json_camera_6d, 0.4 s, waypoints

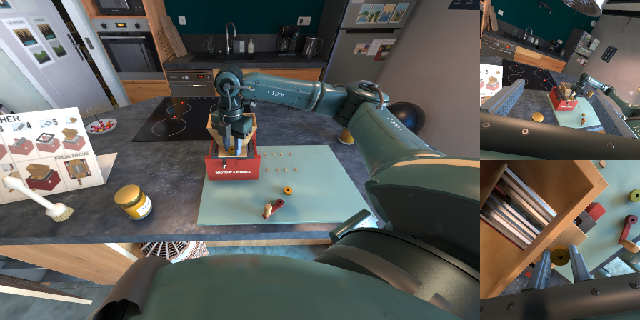R -24 -34 519, 0 72 69, 85 36 -38, 28. L -491 4 19, 44 -57 69, 88 13 -45, 110. Base. Head -28 44. Camera 492, 0 -72 -70
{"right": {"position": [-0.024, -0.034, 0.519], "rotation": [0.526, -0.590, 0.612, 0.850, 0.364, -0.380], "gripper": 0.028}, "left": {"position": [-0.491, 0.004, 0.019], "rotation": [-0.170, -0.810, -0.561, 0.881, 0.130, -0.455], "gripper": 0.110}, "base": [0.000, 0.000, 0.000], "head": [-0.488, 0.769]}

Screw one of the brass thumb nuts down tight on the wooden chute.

{"right": {"position": [-0.025, -0.035, 0.520], "rotation": [0.666, -0.517, 0.537, 0.746, 0.461, -0.480], "gripper": 0.017}, "left": {"position": [-0.491, 0.004, 0.019], "rotation": [-0.170, -0.810, -0.561, 0.881, 0.130, -0.455], "gripper": 0.110}, "base": [0.000, 0.000, 0.000], "head": [-0.488, 0.769]}
